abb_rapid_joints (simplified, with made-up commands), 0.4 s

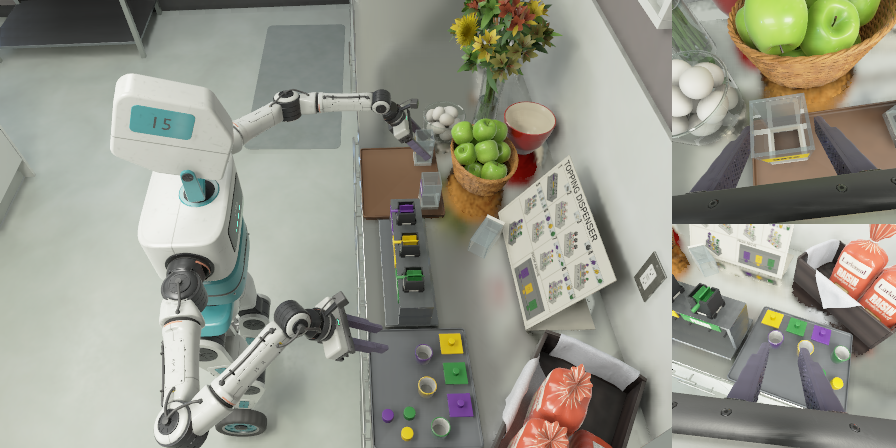R joints 90 85 -68 126 79 -68 32, 499 -333 1143, 70 14 -70, 20 -98 0, 41. L joints 77 50 -71 57 75 -55 5, 716 458 982, 61 -1 -79, -1 -100 0, 85. Torso joints 397. Base. Camera 434 -870 2283, -2 61 -79, 100 -2 -4
T_ROB_R: MoveAbsJ [90.3,85.0,-68.4,125.8,79.3,-68.2,32.4], v10, fine, tool0;
T_ROB_R: g_MoveTo 41.0;
T_ROB_L: MoveAbsJ [76.6,50.3,-71.2,57.2,75.0,-54.8,5.4], v10, fine, tool0;
T_ROB_L: g_MoveTo 84.5;
Set_torso [396.9];
Set_base [0.0,0.0,0.0];

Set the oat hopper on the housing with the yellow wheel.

T_ROB_L: MoveAbsJ [76.6,50.2,-71.1,56.8,75.2,-54.8,4.9], v10, fine, tool0;
T_ROB_L: g_MoveTo 55.5;
